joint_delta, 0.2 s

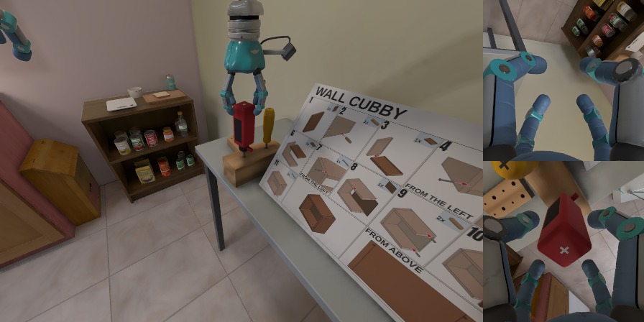R joints 104 29 -118 69 122 -59 -72, 548 -130 225, 3 -2 -100, -49 87 -3, 64, tips 0 -39 123, 39 0 124, 0 39 123, -39 0 123. L joints 69 62 -56 125 58 -88 -15, 488 223 345, 58 0 -82, -1 100 0, 46, tips 0 30 123, 30 0 123, 0 -30 123, -30 0 123. Torso joints 581. Base. Head -15 38. Camera 160 -22 368, 77 -20 -61, -25 -97 0

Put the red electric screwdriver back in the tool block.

R527521520510506464499501t500499500i500500500m500500500r500500500 Lt500500500i501500500m500500500r499500500 B500500500 E501500
